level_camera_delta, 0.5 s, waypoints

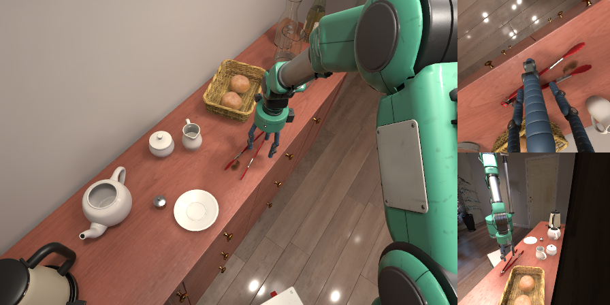R 173 872 617, 0 100 0, -42 0 -91, 73. Camera 930, 5 83 56, 100 -6 0

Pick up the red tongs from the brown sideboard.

R486500559500471500500
